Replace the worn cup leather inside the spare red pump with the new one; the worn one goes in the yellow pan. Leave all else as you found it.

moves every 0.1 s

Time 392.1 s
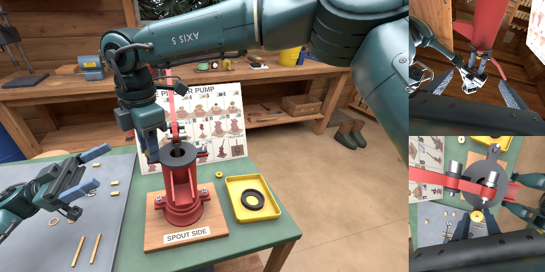C535 R467570328499600500572500430032e539502306 L444571322590459518480500598104e388595237 E489534

R500500500500443500500e503510506
R500500500500443499500
R500500500500443500500
R500500501499444500500
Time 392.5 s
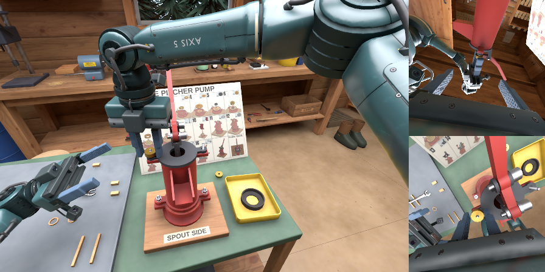C535 R467570328500600500600500497032e540506309 L444570322590459518480500598104e388595238 E489534

R501500501500444500500
R500500500500443500500
R500500499500443500500
R500500500500444500500e501508504
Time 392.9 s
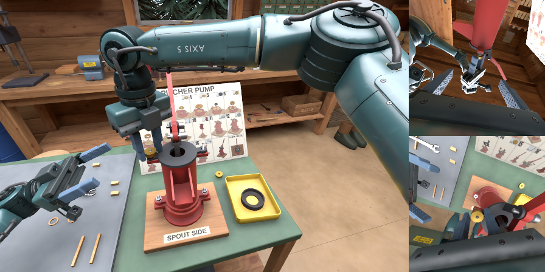C535 R467570328500600500561500579032e541512312 L444570322590459518480500598104e388595238 E489534

R500500501499444500500
R500500500499443500500
R500500500500443500500
R500500500500444500500
